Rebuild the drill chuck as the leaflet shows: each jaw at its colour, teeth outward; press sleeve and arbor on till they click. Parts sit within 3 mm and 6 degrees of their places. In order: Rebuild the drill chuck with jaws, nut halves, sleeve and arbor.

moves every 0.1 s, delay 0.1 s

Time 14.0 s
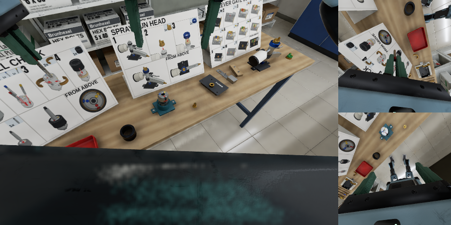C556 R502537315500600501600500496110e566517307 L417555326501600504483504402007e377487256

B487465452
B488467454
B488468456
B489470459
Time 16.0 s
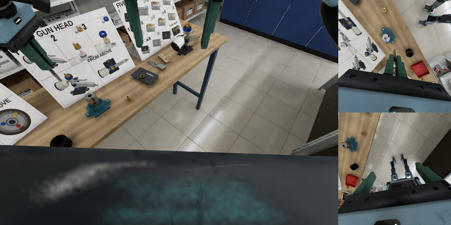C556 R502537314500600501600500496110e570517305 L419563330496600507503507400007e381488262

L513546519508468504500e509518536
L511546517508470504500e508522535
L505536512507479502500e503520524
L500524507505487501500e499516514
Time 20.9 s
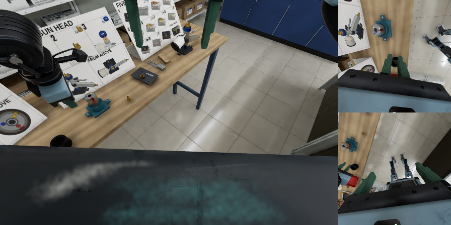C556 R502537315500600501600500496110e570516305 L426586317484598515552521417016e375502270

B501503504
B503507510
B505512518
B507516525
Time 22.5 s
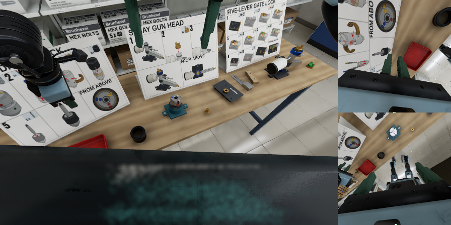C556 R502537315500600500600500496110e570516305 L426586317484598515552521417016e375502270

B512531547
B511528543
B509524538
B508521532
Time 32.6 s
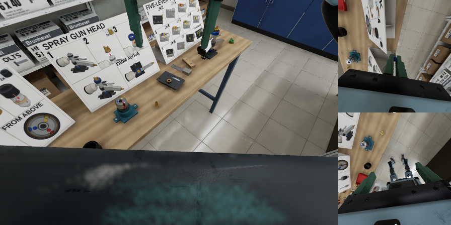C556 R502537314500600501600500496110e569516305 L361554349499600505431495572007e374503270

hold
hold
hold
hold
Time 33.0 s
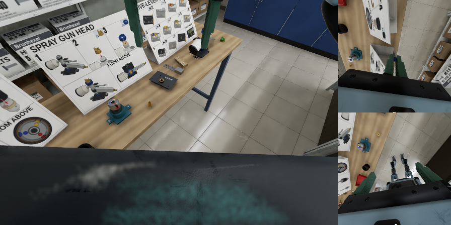C556 R502537314500600501600500496110e570516305 L361554349499600505431495572007e374503270

hold
L517506496500509499500
L533513493500518498500
L545518490501524497500
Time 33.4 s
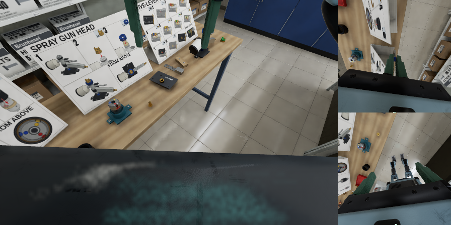C556 R502537314500600501600500496110e570516305 L364555349500600506435496576007e373503269

L553520488501528496500
L557521488502530497500e492507492
L558521488502530497500e494508497
L558521488503530496500
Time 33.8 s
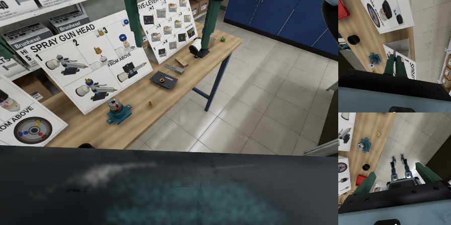C556 R502537314500600501600500496110e570516305 L386564343506600506471496595007e370505264

L557521488504530496500
L557522487504530496500
L557521488504530497500
L553523489505529497500e505505514
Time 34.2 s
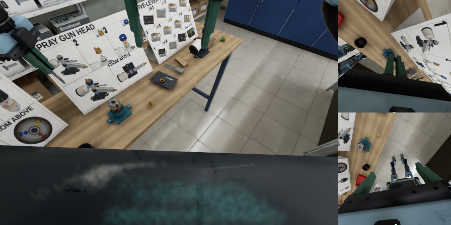C556 R502537314500600501600500496110e570516305 L412573337514599507516491598007e370507265

L547524491505527497500e505508516
L531524495504520497500e505507514
L516520499503512498500e503505509
L505513500501505499500e501504505
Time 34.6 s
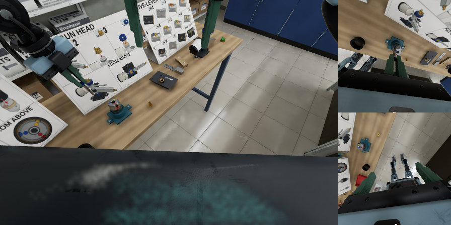C556 R502537314500600501600500496110e570516305 L431583333520598507551483584007e373508272

Le500501501
L500500501
hold
hold
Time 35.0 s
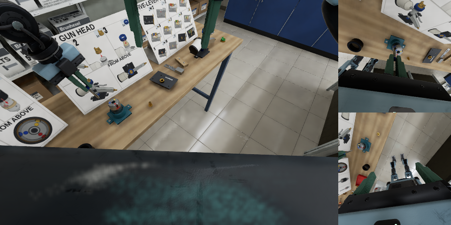C556 R502537314500600501600500496110e570516305 L432586333522597507555482582007e373509273

hold
hold
hold
L504509500
L509517501
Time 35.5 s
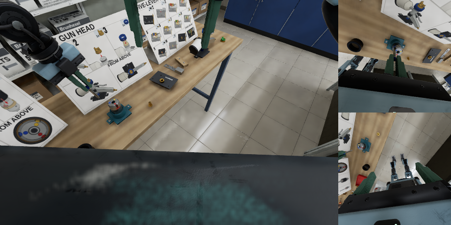C556 R502537314500600501600500496110e570516305 L433587333522597507555482582007e373509273

L509518501
L507515502501500500500
L505513501
L503511500
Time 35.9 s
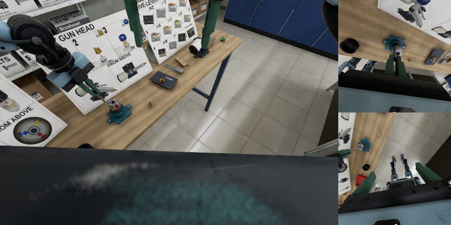C556 R502537314500600501600500496110e570516305 L436594334522597507555482582007e376510277

L502510501
L502510501
L503513501e502506506
L503515501500500501500e503508508
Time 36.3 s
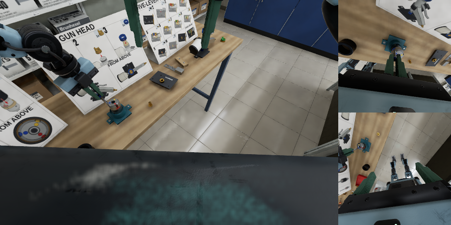C556 R502537314500600501600500496110e570516305 L437599334522597507555482582007e377511280

L503515502e503505507
L503515502e505504508
L503515501
L503513501
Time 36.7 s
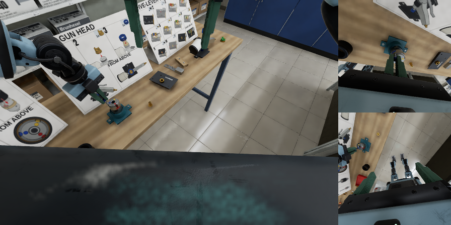C556 R502537314500600501600500496110e570516305 L439606335521597507555482582007e379514284

L501509501
L500503500
hold
hold
hold
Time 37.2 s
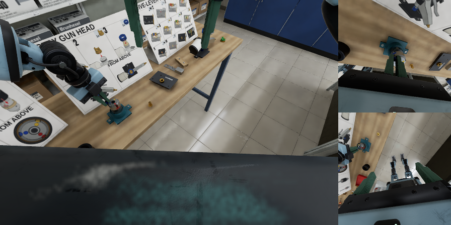C556 R502537314500600501600500496110e570516305 L440609335521597507555482582007e380515285

hold
hold
L499500500
hold
hold
L499500500500500500510
L499500500500500500509
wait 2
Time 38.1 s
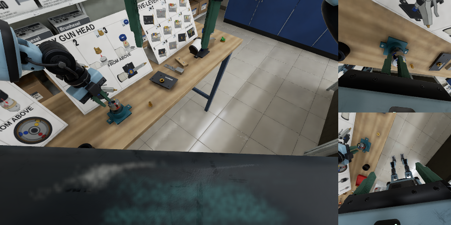C556 R502537314500600501600500496110e570516305 L439609335522597507555482582016e380515285

hold
hold
L497488499
L494475497
L492469488
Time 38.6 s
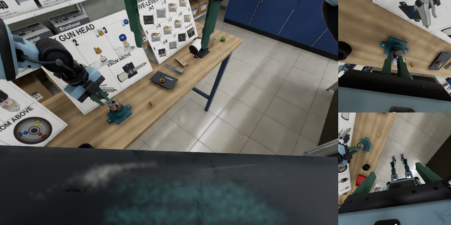C556 R502537314500600501600500496110e570516304 L438605334521597507555482582016e379514284

L490470478
L488470469
L487471465e474503460
L488476469
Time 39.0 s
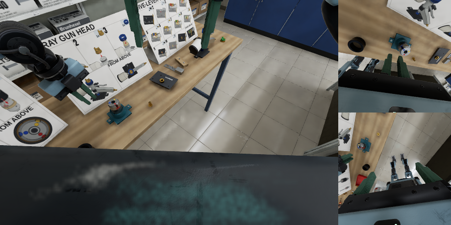C556 R502537314500600501600500496110e570516305 L433592324521597508555481581016e372510272

L492482478499500500500
L496491489
L499498497
hold
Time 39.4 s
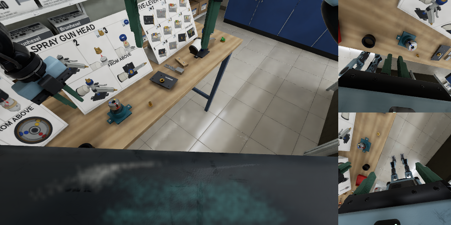C556 R502537314500600501600500496110e570516305 L430585316521597508555482582016e364513261

hold
B500501501
B500503506
B501508515
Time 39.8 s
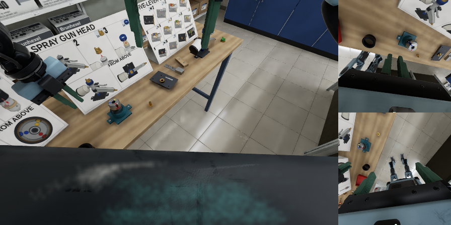C556 R502537314500600501600500496110e570516305 L430586316521597507555482582016e365513261

L499500500 B501513526
B502519537
B502524546
B502528554
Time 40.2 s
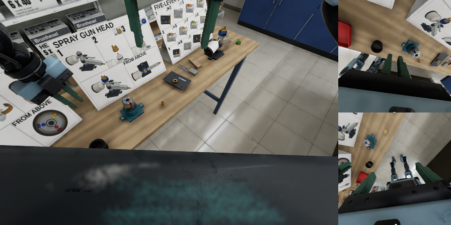C556 R502537314500600501600500496110e572516303 L430585316521598507555482582016e366513263

B501530561
B501533566
B502535569
B502535570
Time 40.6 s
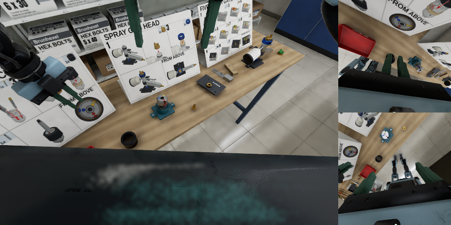C556 R502537314500600501600500496110e574516303 L430585316521597507555482582016e367513264

B502535570
B501534568
B501532564
B502530560
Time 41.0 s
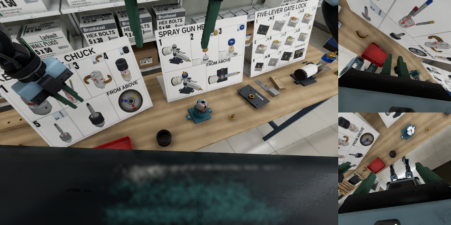C556 R502537314500600500600500496110e574516302 L430586316521597507555482582016e367513263

B502527552
B501523544
B501518535
B501512525
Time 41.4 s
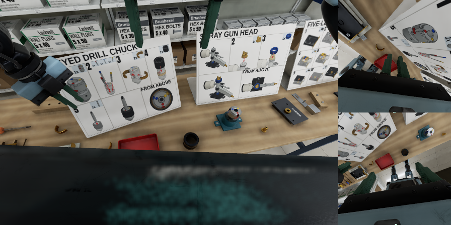C556 R502537314500600500600500496110e572516303 L431586316521597507555482582016e366513262

B501506514
hold
hold
hold
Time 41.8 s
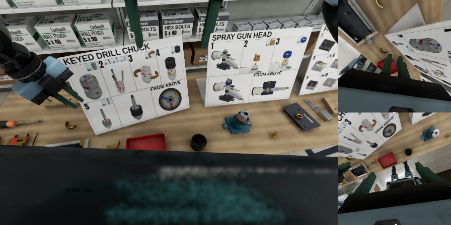C556 R502537314500600501600500496110e570516305 L430586316521597507555482582016e364513260

hold
hold
hold
hold
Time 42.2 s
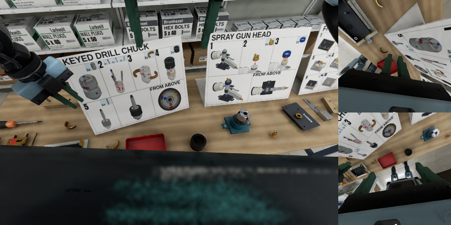C556 R502537314500600501600500496110e570516305 L430586316521597507555482582016e365513261

L485502498499494501500
L468504496497487501504
L454506495496481501500
L445508497495477502505
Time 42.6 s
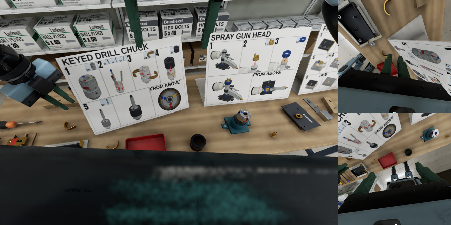C556 R502537314500600501600500496110e570516305 L421587315519598507544485589020e361517256

L441509502495475503500e486540475
L442509508495474503500
L442509515495473503500
L444509522496474504500
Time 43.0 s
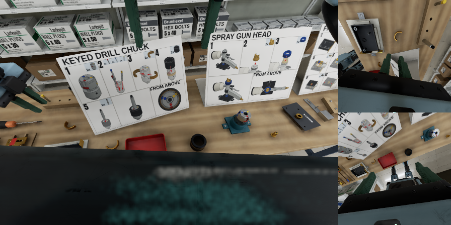C556 R502537314500600501600500496110e570516305 L396590317514599506507493599021e355533245

L447509529497474504500
L451508536498473504500
L456507543498473504500
L463507548499474504500
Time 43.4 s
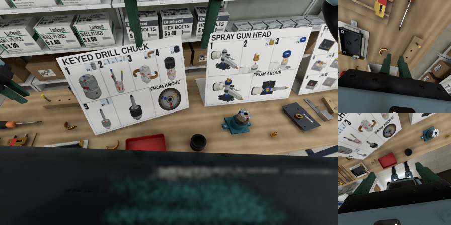C556 R502537314500600501600500496110e570516305 L374594331507600505468497595021e358525252

L469510548500475504500
L476514541500477503500
L486519527501483503500
L495520513501490502500e507511515
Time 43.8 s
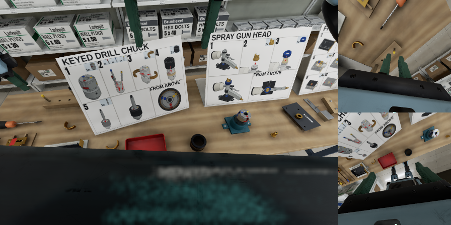C556 R502537314500600501600500496110e570516304 L361600349501600504436497577021e368519273

L499512504501495501500
hold
hold
hold
